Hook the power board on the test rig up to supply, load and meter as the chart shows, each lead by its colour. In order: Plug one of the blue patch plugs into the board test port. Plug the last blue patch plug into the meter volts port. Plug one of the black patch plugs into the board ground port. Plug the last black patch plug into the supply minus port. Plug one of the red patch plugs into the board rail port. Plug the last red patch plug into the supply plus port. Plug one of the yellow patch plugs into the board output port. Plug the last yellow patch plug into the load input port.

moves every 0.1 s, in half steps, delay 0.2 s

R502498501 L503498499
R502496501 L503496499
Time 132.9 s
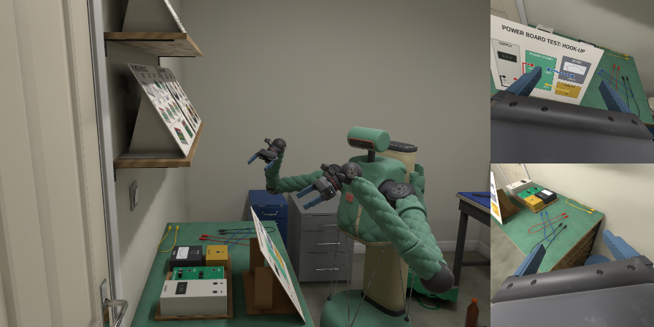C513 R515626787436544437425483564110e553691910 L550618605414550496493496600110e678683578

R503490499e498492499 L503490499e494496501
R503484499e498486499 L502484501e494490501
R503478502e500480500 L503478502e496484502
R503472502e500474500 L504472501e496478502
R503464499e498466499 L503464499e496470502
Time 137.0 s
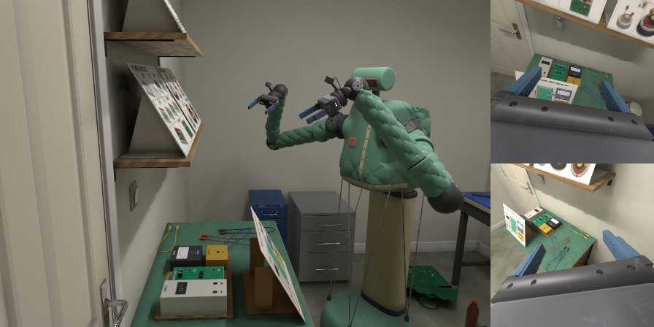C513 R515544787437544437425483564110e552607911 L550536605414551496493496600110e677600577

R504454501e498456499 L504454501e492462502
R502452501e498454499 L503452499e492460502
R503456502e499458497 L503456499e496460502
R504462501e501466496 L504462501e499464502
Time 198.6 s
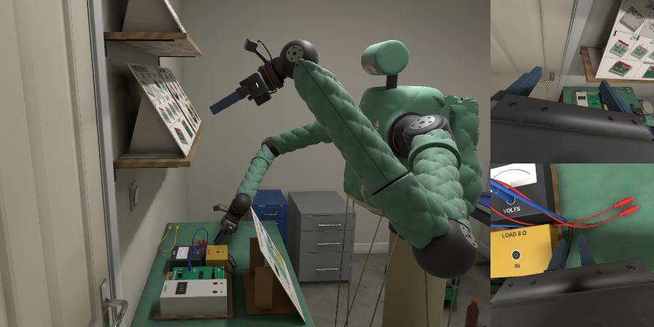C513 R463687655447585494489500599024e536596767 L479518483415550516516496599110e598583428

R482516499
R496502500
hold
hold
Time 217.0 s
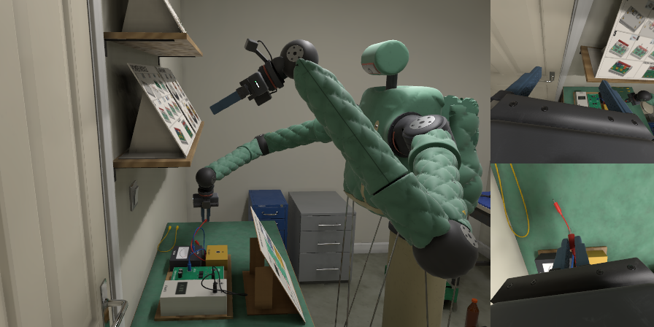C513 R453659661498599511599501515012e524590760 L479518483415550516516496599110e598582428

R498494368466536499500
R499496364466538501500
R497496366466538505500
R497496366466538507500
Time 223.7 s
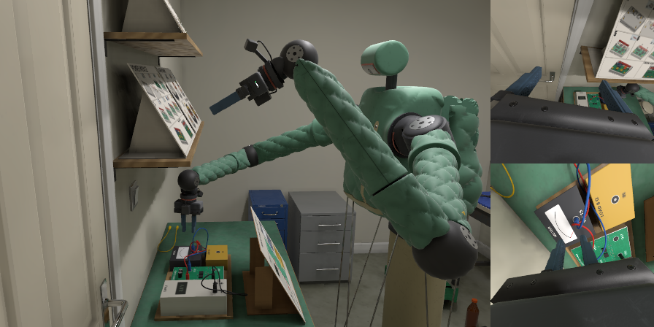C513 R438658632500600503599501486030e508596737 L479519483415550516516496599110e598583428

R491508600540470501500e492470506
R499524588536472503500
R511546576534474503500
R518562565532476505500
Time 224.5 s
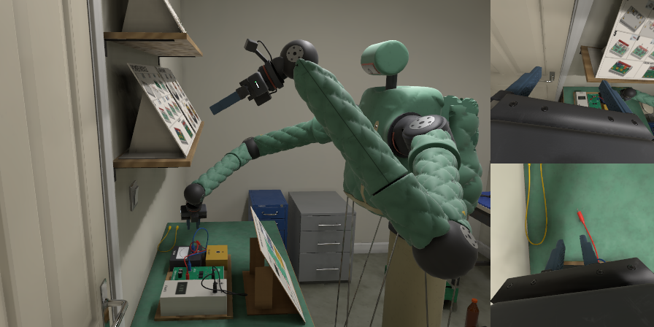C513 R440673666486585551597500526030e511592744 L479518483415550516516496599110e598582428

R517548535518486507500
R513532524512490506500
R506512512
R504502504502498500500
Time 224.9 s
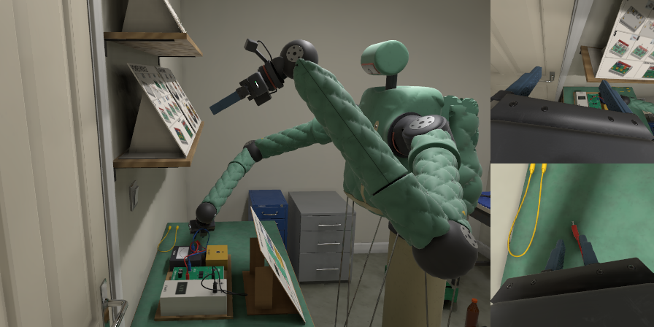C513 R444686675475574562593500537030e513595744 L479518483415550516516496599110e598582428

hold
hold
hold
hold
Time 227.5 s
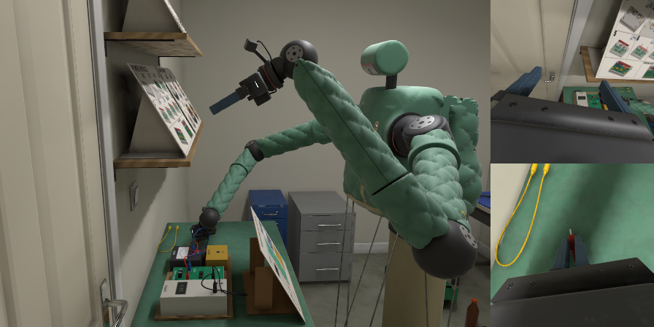C513 R443688681470573561590500543011e515593748 L479518483415550516516496599110e598582428

R546410446474506487500e501470516
R548410442472506487500
R546418434470508487500
R543430424467508485500
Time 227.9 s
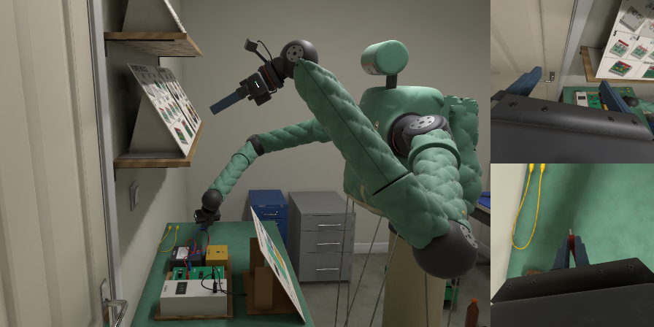C513 R451670670479585548592501539011e516587753 L479518483415550516516496599110e598582428

R537448413465508485500
R529466401465508485500
R524482393464508487500e475520459
R520492387464508487500
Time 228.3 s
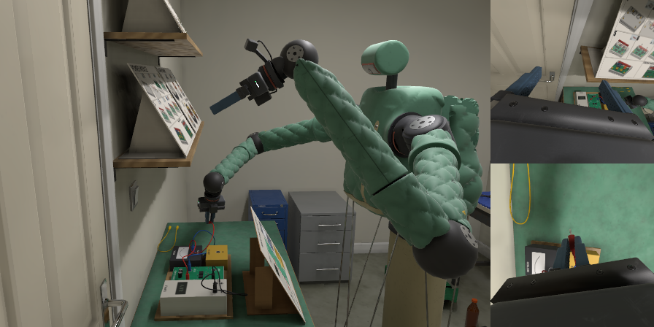C513 R459659652490596527594500534011e515587752 L479518483415550516516496599110e598583428

R518496383464508487500
R518496381462508487500
R518494383462508489500
R518494385462508491500
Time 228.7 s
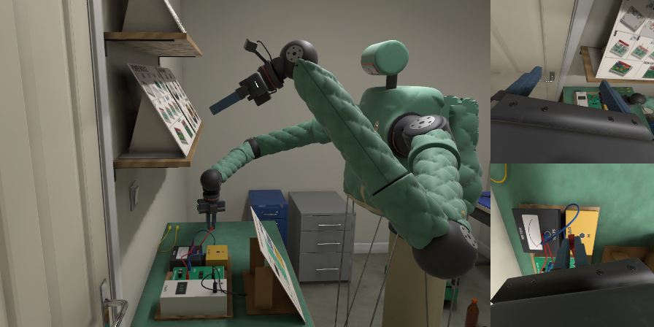C513 R462658628500600502596500528011e511593744 L479519483415551516516496599110e598582428

R518494385464508491500e486542448
R518494385462508491500e488544446
R516492385462508491500e490548446
R516492385462508491500e494554444
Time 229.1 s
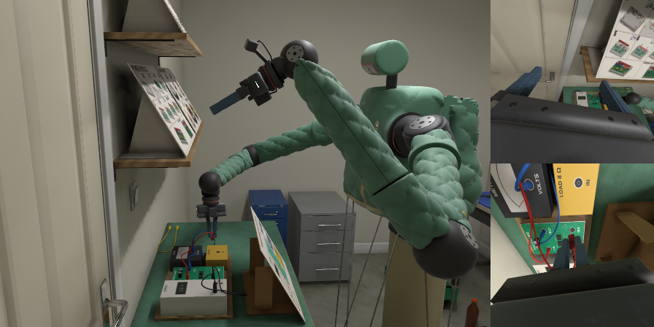C513 R466657603506597475597500523011e509601735 L479518483415550516516496599110e598582428

R514490383462508493500e498556442
R514490387462508493500e502556442
R515492399464508495500e504552446
R513492416470506497500
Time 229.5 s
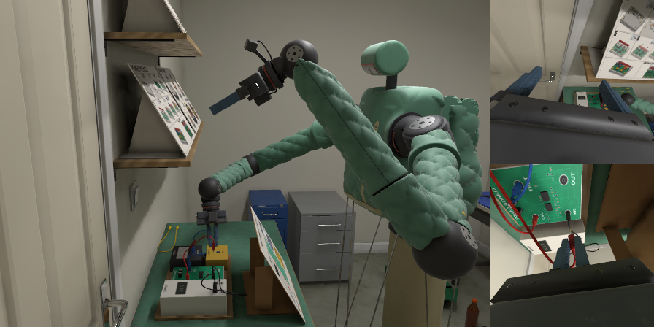C513 R468655578509586450599500517011e508612724 L479519483415550516516496599110e598582428

R508492438478504499500
R505494462486504498500
R503496484
hold
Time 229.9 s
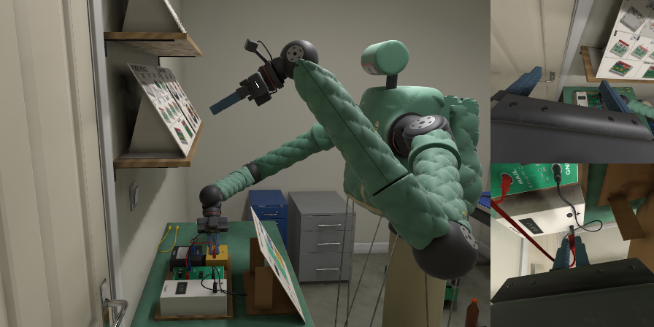C513 R470654564509576436599500513011e510619718 L479519483415550516516496599110e597582428

R502498502
hold
hold
hold
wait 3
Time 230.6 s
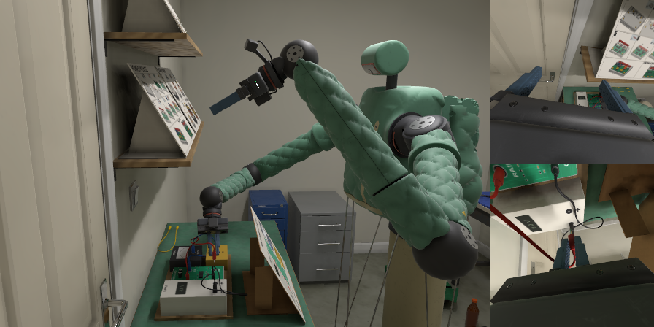C513 R470654563508576435599500513011e510619717 L479518483415550516516496599110e598582428

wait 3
R502498502498500500500
R502506496496500500500
R504516488494500500500
R505528478492500498500
R507538472492500498500
R505546478494500500500
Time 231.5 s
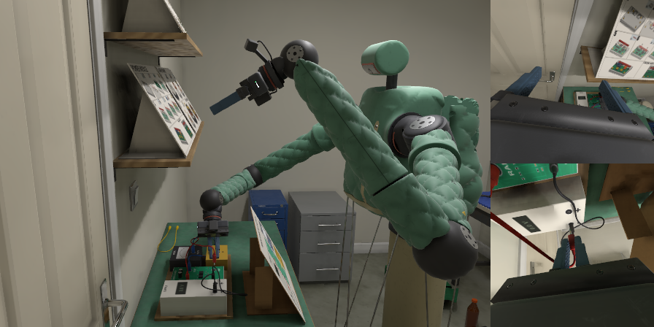C513 R470658560509573433599500513011e511622716 L479518483415550516516496599110e598582428

R504548488496500500500
R502534498
R504522502
R502508504
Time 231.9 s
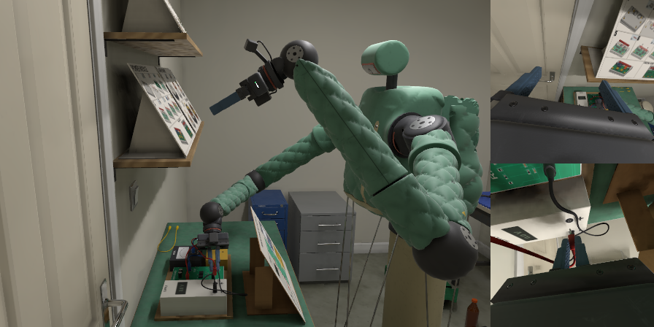C513 R471668557509571430599500513011e514628713 L479519483415550516516496599110e597582428

R502502502
hold
hold
hold
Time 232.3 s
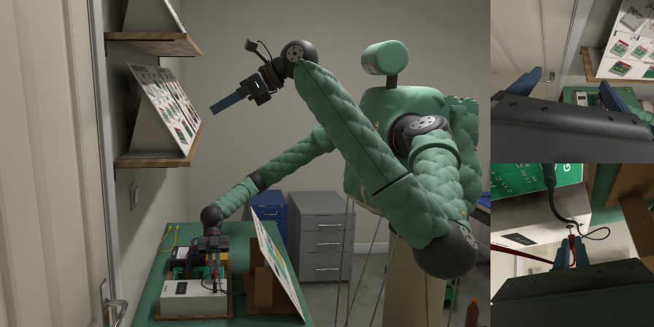C513 R471669557509571430599500513011e514628712 L479518483415550516516496599110e597582428

R502500500498500500500
R502504500496500500500
R502508500496500500500
R502508502
R502508502
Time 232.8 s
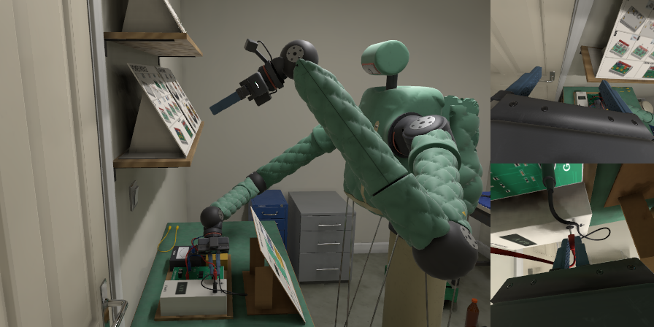C513 R471670556509570429599500513011e515629712 L479519483415550516516496599110e597582428

R500508502
R502510502
R502512502
R502512502
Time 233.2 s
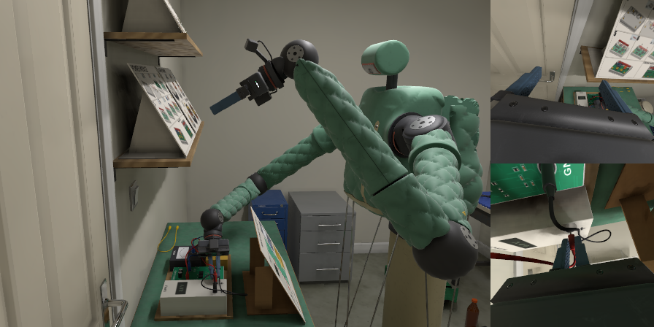C513 R471672556510570429599500513011e516630712 L479518483415550516516496599110e597582428

R500514502
R500516502
R500514502
R502508502
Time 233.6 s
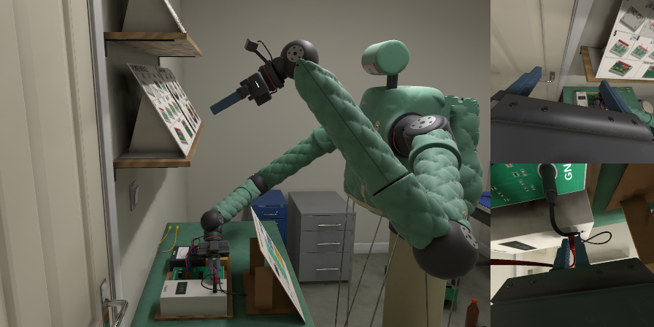C513 R471674556510569428599500513011e516631712 L479518483415550516516496599110e597582428

R502504502
R502500502
R502496502
hold
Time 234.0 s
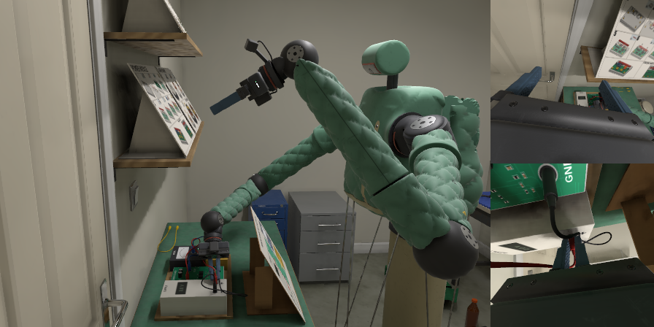C513 R471674556509569428599500513011e516631712 L479519483415550516516496599110e597583428

hold
R502496502500500500514
R502496502500500500513
hold
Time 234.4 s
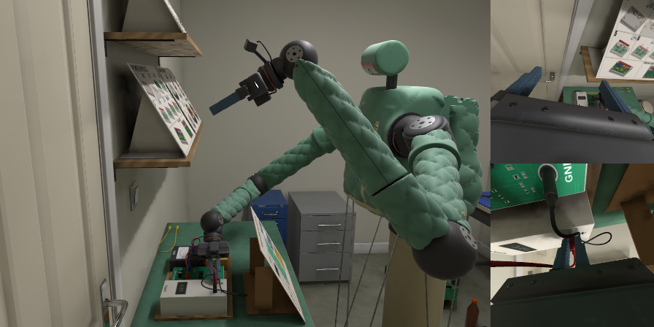C513 R471674556510570429599500513011e516631712 L479519483415550516516496599110e597582428

hold
R500496504
R498490510
R499480518
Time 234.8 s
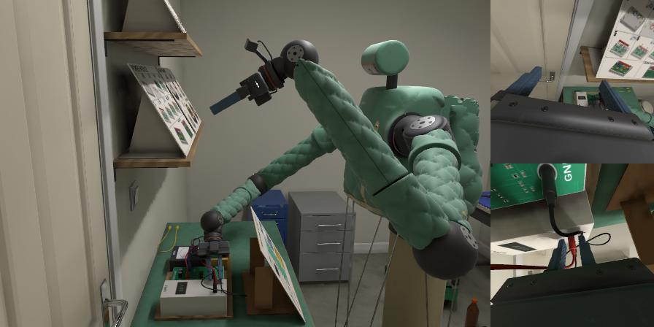C513 R471674556510570429599500513024e516631712 L479518483415550516516496599110e597582428

R497464532
R498448544504500502504
R494436552512500504500e477452527
R492430554520500503506
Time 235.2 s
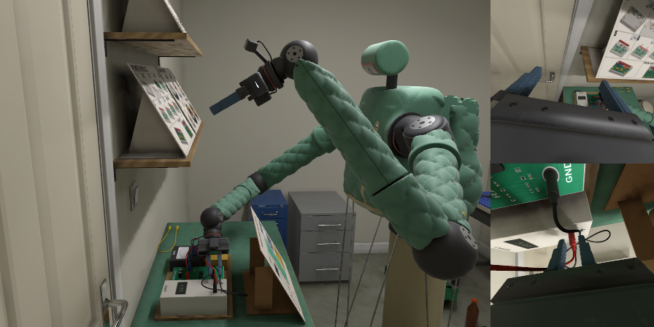C513 R470669561509570429599500513024e516627718 L479519483415550516516496599110e597582428

R484436571530498503500
R477452585536496505500
R465470601540496507500
R460486613540496507500
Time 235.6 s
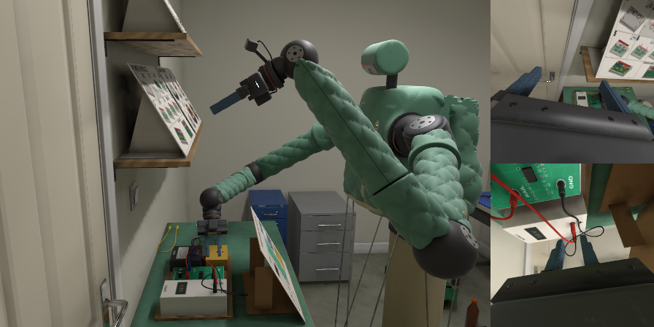C513 R468656574508582443599500514030e510613725 L479518483415550516516496599110e598582428

R454494624540496505500
R454496624538494505500e489448530
R454496624534494507500e493450530
R454498624530496505500e499458530
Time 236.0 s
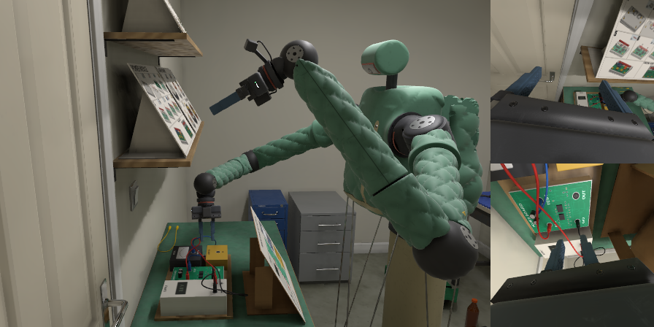C513 R459653598505595468599500517030e507601733 L479518483415550516516496599110e598582428

R454498624528496505500e503464530
R454500624528496505500e505468528
R454498622528496507500e505468526
R452498622528496507500e505468524
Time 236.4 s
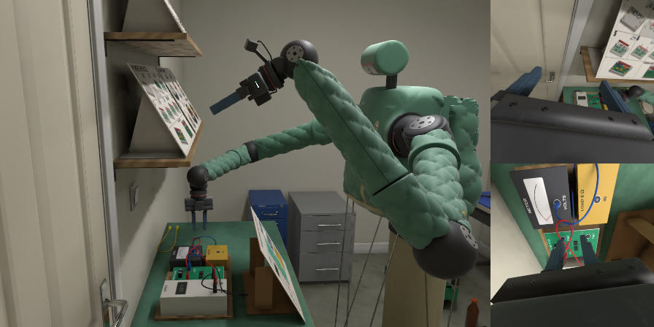C513 R449653624502599490598500520030e509591742 L479518483415550516516496599110e598583428

R452498624528498507500
R454496622528498507500
R454496620526496507500
R454496620526496507500
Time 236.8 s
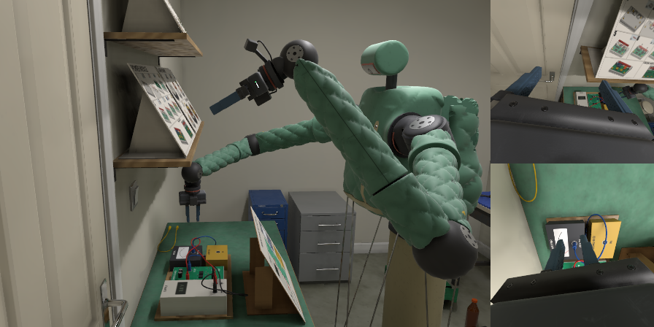C513 R439653650497599510597500523030e513585750 L479518483415550516516496599110e598582428

R454496622528496507500
R454496620528496507500e502480510
R456504614526496507500e500484506
R459516601524496509500e498494500
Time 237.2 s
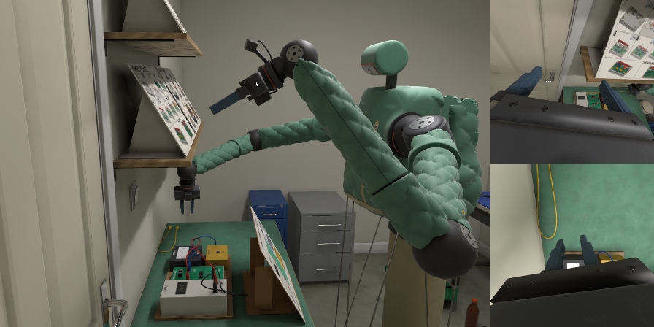C513 R429653676492595529597500525030e516580756 L479518483415550516516496599110e598582428

R467536587524498509500
R471552575522498507500
R474566565522496507500
R476570561520496507500
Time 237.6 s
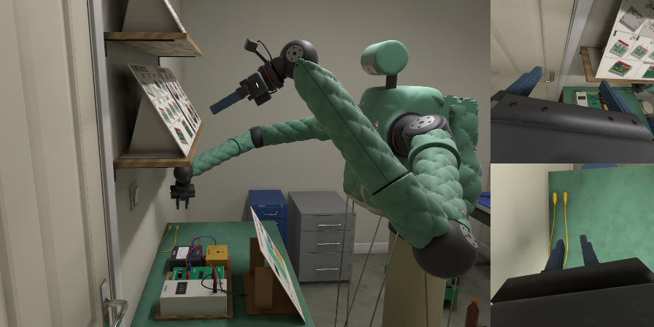C513 R421659697487588545596500527030e517579757 L479518484415550516516496599110e598582428

R478572559520496507500
R478570561520498507500
R480566557520498507500
R480562553518496507500
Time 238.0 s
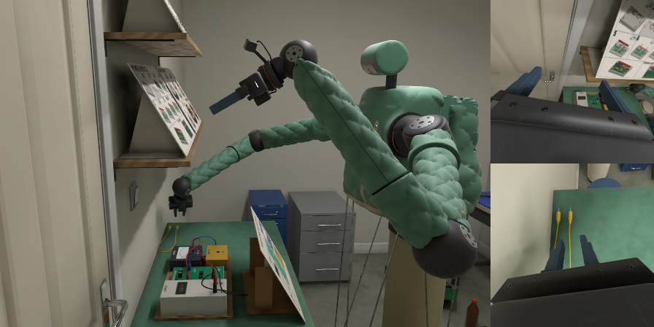C513 R415674711482580558595500530030e517585754 L479518484415551516516496599110e598582428

R483548541514496506500e483524469
R491530524508498504500
R496512508504498504500
hold
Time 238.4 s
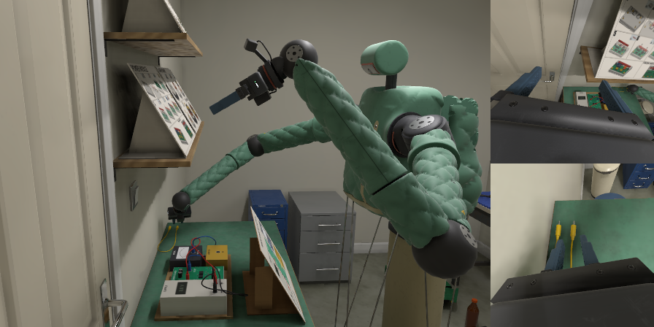C513 R411686721479572566595499531030e515589751 L479518484415551516516496599110e598583428

hold
hold
hold
R502498500
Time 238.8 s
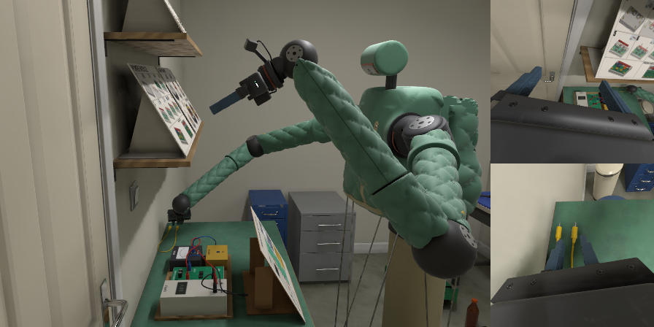C513 R410687722477570567595500532030e515589751 L479518484415550516516496599110e598583428

hold
R502498498
hold
hold
hold
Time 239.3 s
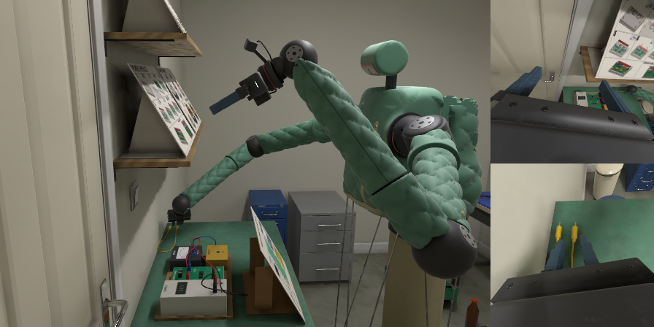C513 R410687722477571567595500532030e515589751 L479518484415551516516496599110e598583428

R500504514500504500500
R497512526500506500503
R495518534500506500500
R493520534500506500500
R495520524
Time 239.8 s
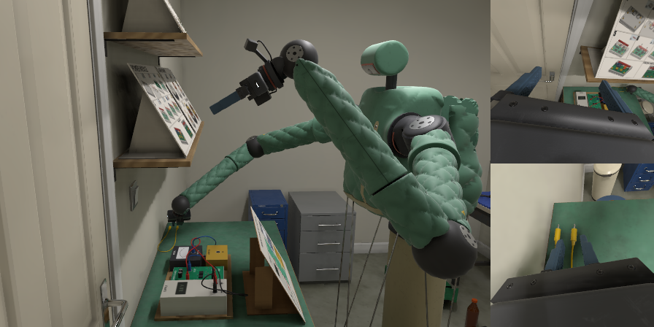C513 R410690725479571568596500529030e515591750 L479518484415551516516496599110e598583428

R498518512
R502514504
R502510502
hold
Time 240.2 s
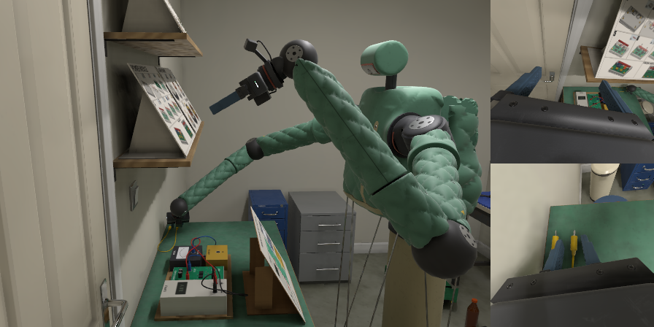C513 R408695730481571568596500527033e515593749 L479518484415551516516496599110e598583428

R502498500
R502496500500500500467
hold
hold
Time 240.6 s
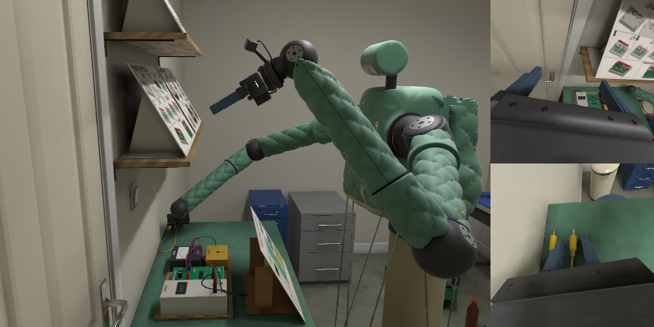C513 R408696730481571568596500527033e515593748 L479518484415551516516496599110e598583428

hold
hold
hold
hold
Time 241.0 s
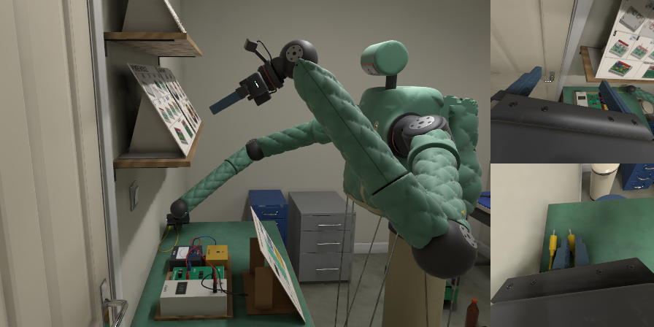C513 R408696730481571568596500527012e515593748 L479518484415551516516496599110e598583428

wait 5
R504482500
R506466496498500500500
R518444485492502498500
R531428473486506496500
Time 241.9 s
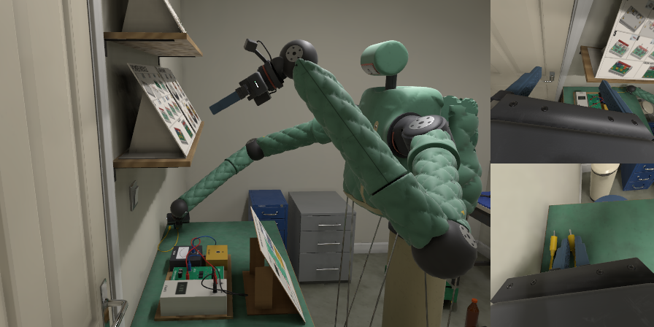C513 R409693730481571568596500527012e516592750 L479518484415551516516496599110e598583428

R547418458478508495500e511464530
R558414442472510493500e517462533
R566414436468510491500e519466533
R568420432466512491500
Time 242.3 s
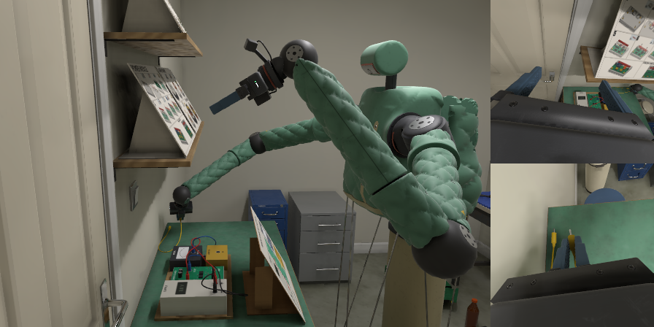C513 R417677721486581557597501522012e521583759 L479518484415550516516496599110e598582428

R565428424466512491500
R561444412466512493500
R559466396466510493500
R554484386468510495500
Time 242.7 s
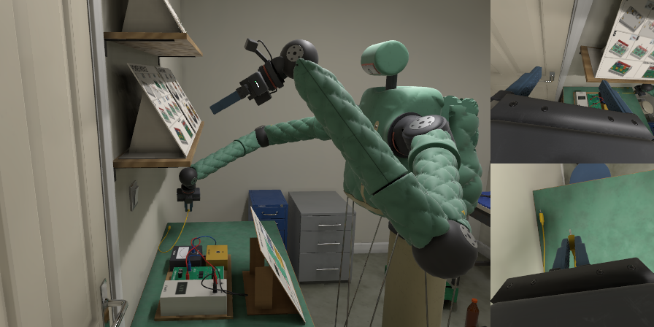C513 R431662705494593536599501514012e526578766 L479518484415550516516496599110e598583428

R554492374468512495500e483518479
R552494374468512495500e481522475
R552492374468510497500e483522477
R554494374466510499500
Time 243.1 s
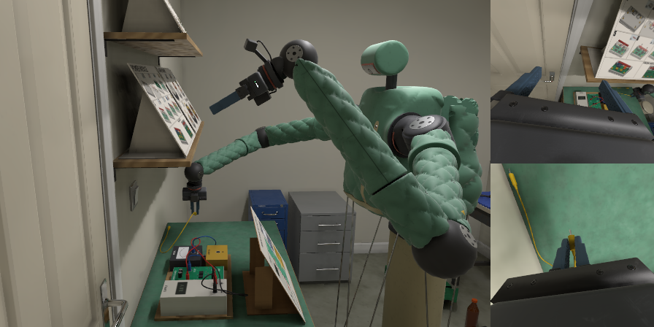C513 R441660680499599515600500506012e525580765 L479518484415551516516496599110e597582428

R552494376466512499500
R552494376466512499500
R550494376468510499500
R550494374466510501500e483536467
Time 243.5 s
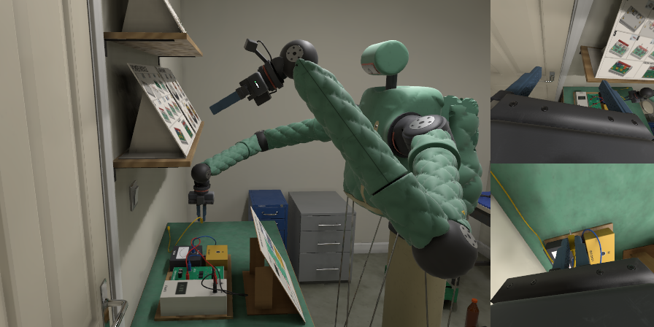C513 R451659654499600491600501498012e524586762 L479518484415550516516496599110e598582428

R550492374466512501500
R552490372466512503500
R550492376466510503500
R546498382466510503500
